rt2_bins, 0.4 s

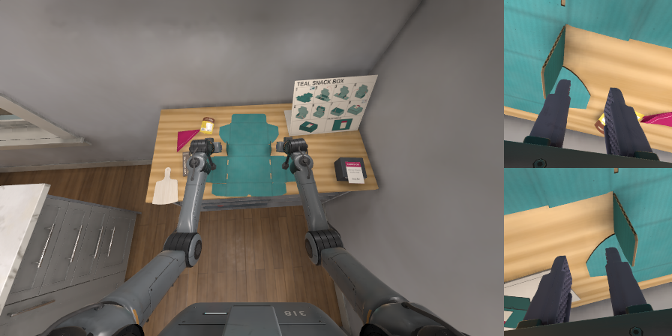R 637 -157 96, 48 10 -87, -2 99 10, 35. L 634 187 96, 48 -8 -87, -1 99 -10, 35. Base. Head 0 69. Camera 216 0 876, 36 0 -93, 0 -100 0

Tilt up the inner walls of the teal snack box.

0 105 60 99 128 136 128 159 103 196 99 128 135 128 160 128 128 128 128 128
